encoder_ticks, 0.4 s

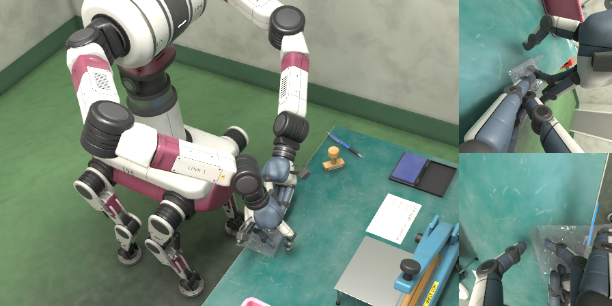R joints 112 45 53 84 -88 -46 -140, 678 -318 23, 27 5 -96, -96 -1 -27, 30, tips 0 -25 145, 23 100 131, 0 23 147, -23 103 129. L joints 86 -4 78 58 -60 -19 103, 619 -266 42, 15 -84 -53, -43 -54 73, 0, tips 0 -19 144, 23 -9 155, 0 -28 158, -23 -10 155. Torso joints 146. Camera 1226 -1113 1268, -46 56 -69, 83 54 -12
3327,2555,2649,3009,1044,1523,450,30,0,-25,145,23,100,131,0,23,147,-23,103,129,3023,2005,2940,2710,1365,1829,3217,0,0,-19,144,23,-9,155,0,-28,158,-23,-10,155,146

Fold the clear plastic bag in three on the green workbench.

3327,2555,2648,3008,1042,1524,451,33,0,-25,145,23,104,128,0,26,148,-23,103,129,3035,2012,2928,2728,1364,1837,3234,0,0,-34,134,23,-9,155,0,15,147,-23,-10,155,146
